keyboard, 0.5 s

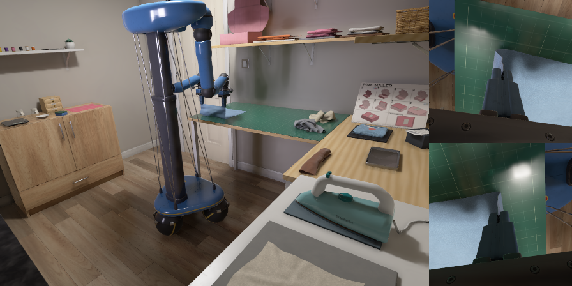R 51 464 2051, -4 100 -5, -65 -6 -76, 2. L -138 465 2212, -4 100 -5, 65 6 76, 2. Base. Camera 1380, -2 36 93, 100 6 0

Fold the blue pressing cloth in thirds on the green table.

R> d35 f8 w38 k2 j2 x1 L> d36 f8 w38 k2 j2 x1
